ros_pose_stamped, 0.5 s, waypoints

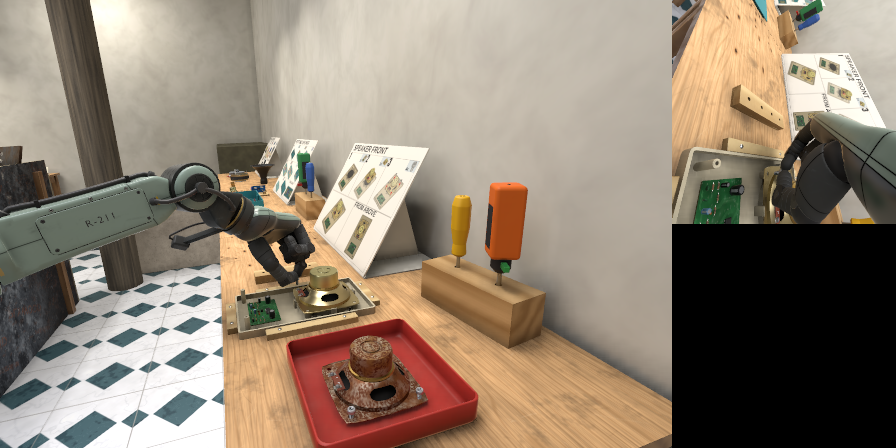R 452 313 39, 50 -10 -86, 36 93 10, 0, tips 22 46 128, 25 67 131, 8 54 76, -14 52 67. Base. Camera 514 -307 310, 1 97 -26, 100 -2 -4
pose: {position: {x: 0.4520, y: 0.3131, z: 0.0391}, orientation: {x: 0.189, y: 0.946, z: 0.000, w: 0.265}}
gripper: {position: 0.0000}
thumb: {thumb_x: 0.0223, thumb_y: 0.0455, thumb_z: 0.1284}
index: {index_x: 0.0249, index_y: 0.0667, index_z: 0.1307}
middle: {middle_x: 0.0079, middle_y: 0.0545, middle_z: 0.0757}
ring: {ring_x: -0.0135, ring_y: 0.0522, ring_z: 0.0674}
base: {forward: 0.0000, left: 0.0000, turn_left: 0.000}

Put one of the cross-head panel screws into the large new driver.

pose: {position: {x: 0.4521, y: 0.3147, z: 0.0330}, orientation: {x: 0.187, y: 0.946, z: 0.004, w: 0.263}}
thumb: {thumb_x: 0.0230, thumb_y: 0.0503, thumb_z: 0.1255}
index: {index_x: 0.0257, index_y: 0.0617, index_z: 0.1283}
middle: {middle_x: 0.0080, middle_y: 0.0537, middle_z: 0.0764}
ring: {ring_x: -0.0135, ring_y: 0.0523, ring_z: 0.0674}
base: {forward: 0.0001, left: 0.0000, turn_left: 0.000}
